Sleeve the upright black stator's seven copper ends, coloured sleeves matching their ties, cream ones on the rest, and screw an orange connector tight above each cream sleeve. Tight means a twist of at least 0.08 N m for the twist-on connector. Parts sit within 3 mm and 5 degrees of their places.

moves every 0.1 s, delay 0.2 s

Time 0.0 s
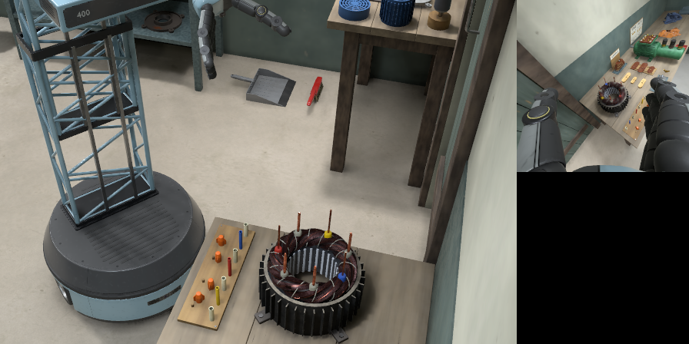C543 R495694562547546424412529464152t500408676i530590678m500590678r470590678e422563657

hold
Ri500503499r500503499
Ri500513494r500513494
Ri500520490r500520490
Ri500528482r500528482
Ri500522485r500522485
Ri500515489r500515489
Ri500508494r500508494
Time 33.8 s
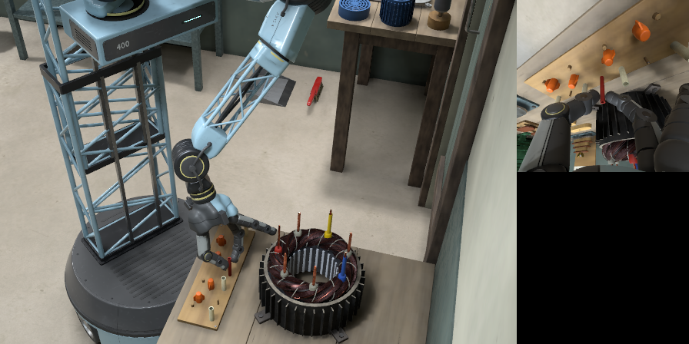C543 R484814513530592473576495565007t500483676i530625657m500514678r470624657e527667582

Rt500504498i500496503m500492496r500495504
R500499499t500506497i500493506m500488494r500493506
R500492499t500507497i500493506r500493506
R500483500t500508497i500492506r500492506
R499472501i500492506r500492506e499476507
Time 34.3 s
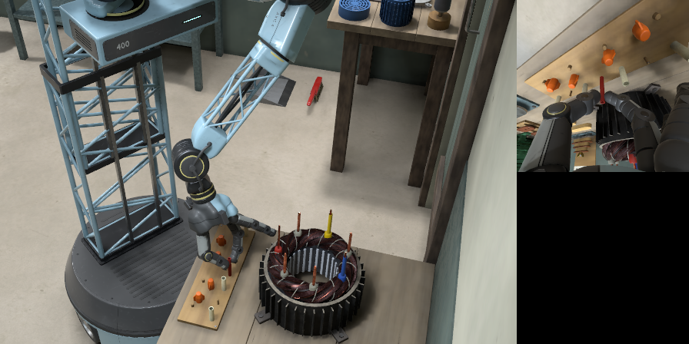C543 R484812512530592473576495565004t500484676i530619662m500512677r470619662e526666582

R499463500i500492506m500489496r500492506e497468508
R501454500500499500500i500492505r500492505e493457508
R501448500i500492505r500492505e491449512
R501445499500499500500i500493505r500492505e488447514
R503445499i500492504r500492504e486446516
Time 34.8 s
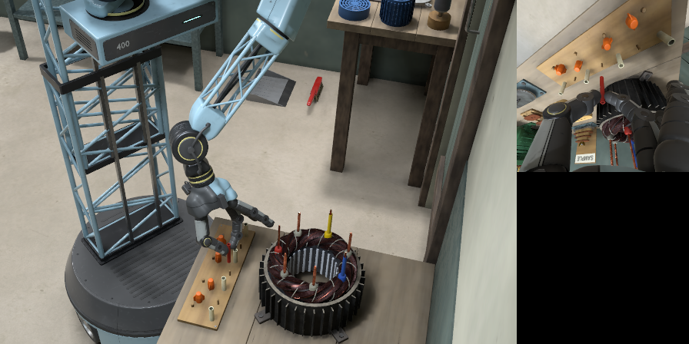C543 R485795513530591473575495566004t500485676i530608669m500512678r470608670e524647587

R506445498501499500500i500495503e483446517
R509446498i500500499r500496502e481447520
R512447497500499500500i500498501r500495502e480449523
R518449495500499500500e480454525
R528459491500499500500i500495502
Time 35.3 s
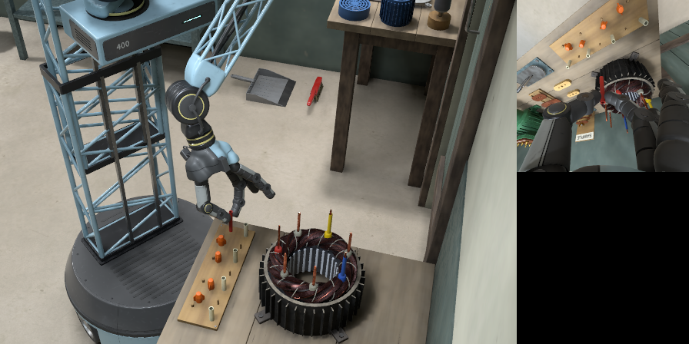C543 R487766512530592474574495567004t500485676i530602673m500512678r470599674e515619597

R537471489500499500500
R541486489
R540497489500499500500i500497501
R534506491
R526509492e510514502
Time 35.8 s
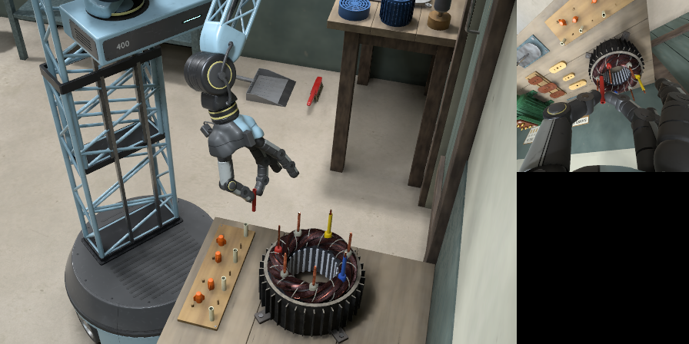C543 R504750507531592474573495568004t500485676i530597675m500512678r470595676e511609606

R516511496
R507512499
R502509499
R499505499
hold
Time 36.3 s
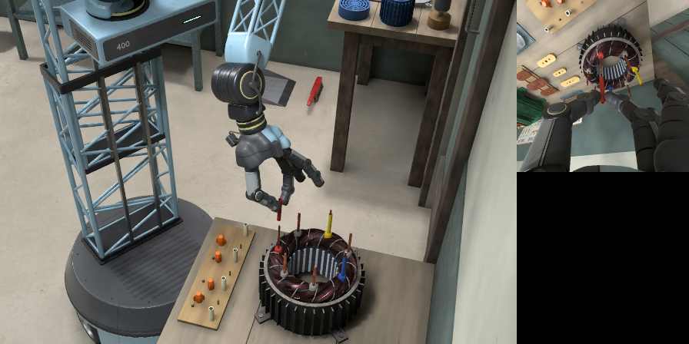C543 R514756505531592474572495569004t500485676i530594676m500512678r470595676e515615605

hold
hold
hold
R500501500
R500503500501500499500
R500504499
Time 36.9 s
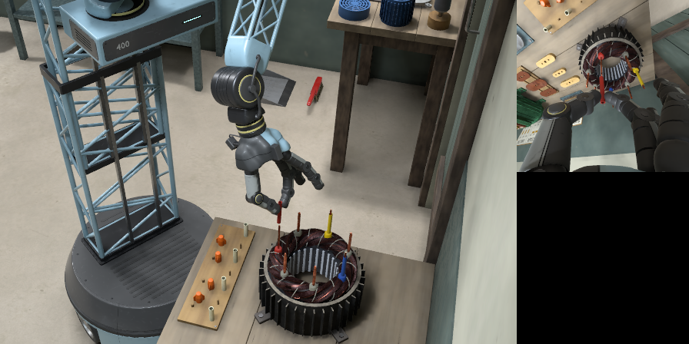C543 R514756505531591474572495569004t500485676i530594676m500512678r470595676e515615605

R500504499501500499500
R500504500
R500504500500500499500
R500505499
R499505500
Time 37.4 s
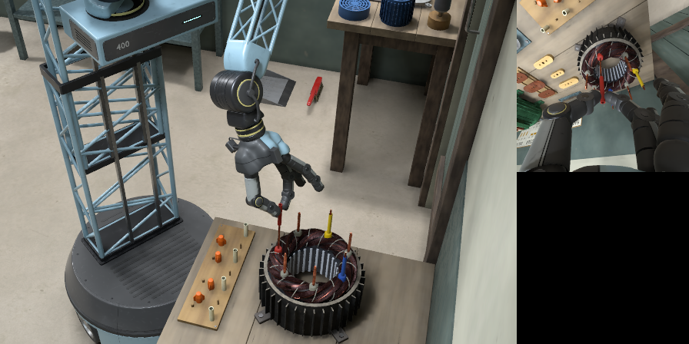C543 R514758504532591476572493569004t500485676i530594676m500512678r470595676e516617603

R499503500
hold
hold
R500506500
R500512500
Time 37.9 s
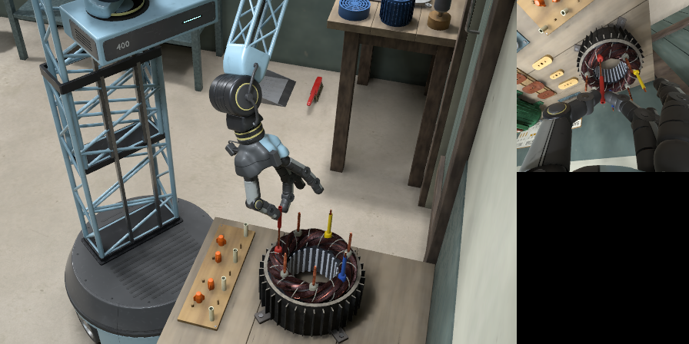C543 R514760504533591475572492569004t500485676i530594676m500512678r470595676e516618602

R500518500
R500521500e509519494
R500523500e510521495
R500523500e509520494
R500520500e507517494
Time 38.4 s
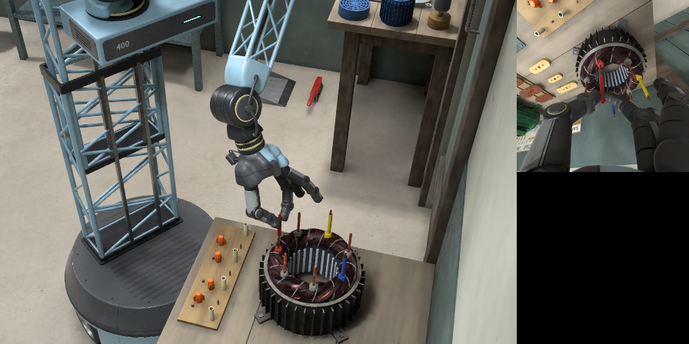C543 R514770504533591475572493569004t500485676i530594676m500512678r470595676e520626599

R500517500e506515495
R500513500
R500508500t500505498m500491497
R499504500t500502499m500497499
R500503500t500499500m500501500
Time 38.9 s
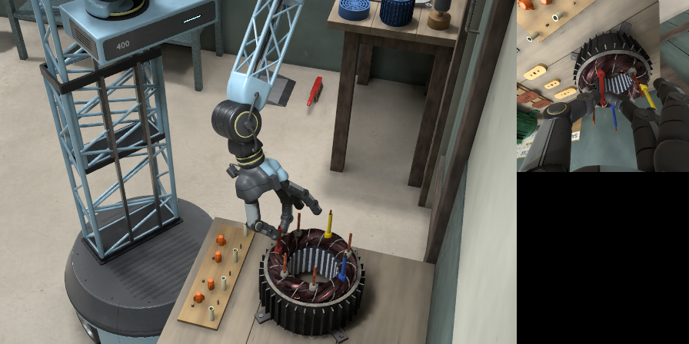C543 R514777504533591475572492569004t500485676i530594676m500512678r470595676e522632597

R500502500
Rt500499500m500501500
Rt500499500
Rt500497500m500503500
Rt500493500i500510495m500507500r500510495
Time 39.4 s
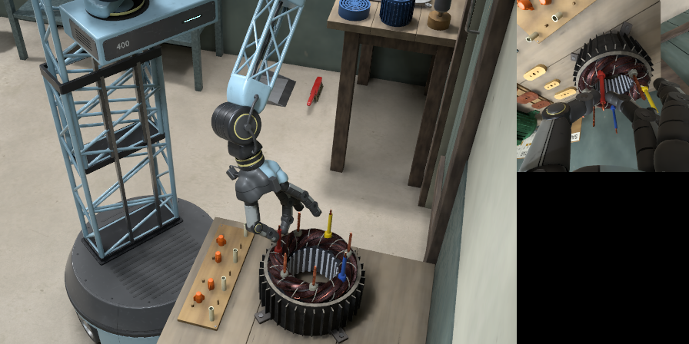C543 R514778504533591475572492569007t500483676i530594676m500514678r470595676e523633597

Rt500494500i500519489m500506500r500519489
Rt500497500i500520489r500520488
Rt500499500i500519487m500501500r500519488
Ri500513490
Ri500509493r500509493
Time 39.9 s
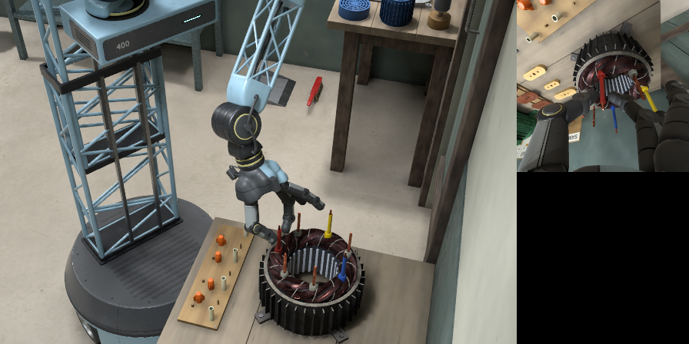C543 R514778504533591475572492569019t500478676i530617663m500520678r470618663e523633597

hold
Ri500503498
R500499500t500499500m500501500r500502498
R500492500
R499483501
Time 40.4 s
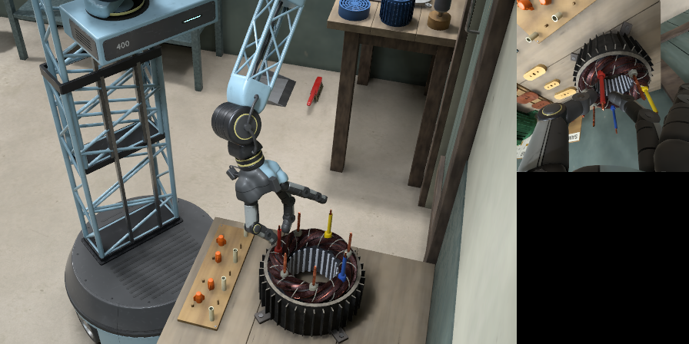C543 R514778504533591475572492569020t500478676i530624658m500520678r470624657e523633597

R498473502
R495467504500501500500e489472512
R482470514499502500500e490473516
R468479526499503500500e492477518
R460489533499504500500e495484517
